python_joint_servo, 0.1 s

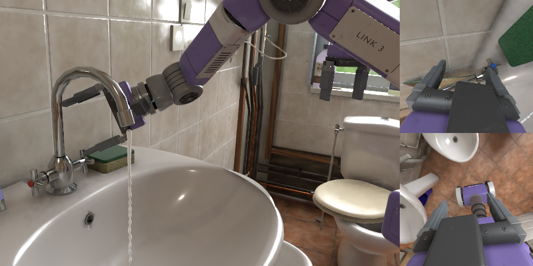R joints -40 38 -6 88 -14 66 42, 425 64 1037, 0 0 -100, 0 -100 0, 94. L joints 44 37 8 86 -119 53 21, 452 692 979, 16 90 -41, -33 -34 -88, 94. Torso joints 202. Camera -271 725 1179, 89 -36 -28, -36 -93 5
right.servo_j([-0.691, 0.659, -0.097, 1.541, -0.247, 1.160, 0.732])
right.gripper.move(0.094)
left.servo_j([0.760, 0.653, 0.144, 1.508, -2.074, 0.918, 0.359])
left.gripper.move(0.094)
torso.move(0.202)

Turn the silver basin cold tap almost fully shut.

left.servo_j([0.753, 0.620, 0.134, 1.618, -2.149, 0.971, 0.466])
